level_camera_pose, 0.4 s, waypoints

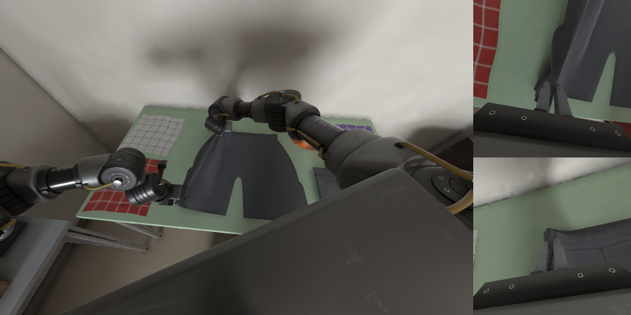R -73 642 623, 5 77 64, 100 2 -9, 8. L -214 606 245, 12 94 33, 99 -9 -12, 10. Base. Head -22 56. Camera 1517, 0 83 56, 100 0 0
R482660406505577564600502491008 L446652311512594533599491488010 B500500500 E500500

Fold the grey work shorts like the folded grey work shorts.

R490653405501578563599506491004 L456639311518593532598485487006
